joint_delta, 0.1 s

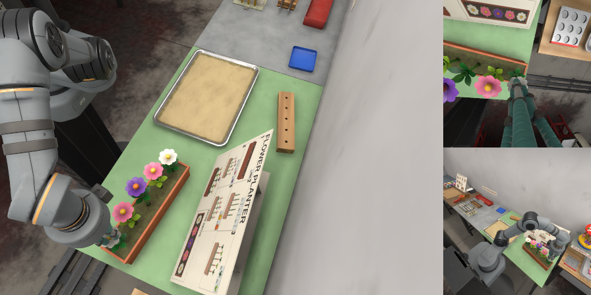R joints -6 65 35 90 -18 65 -127, 430 -327 175, 0 0 -100, 78 -63 0, 13. Torso joints 778. Base. Camera 715 -353 871, -15 45 -88, 93 37 3

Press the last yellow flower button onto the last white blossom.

R500500500500500500500495 B500500500
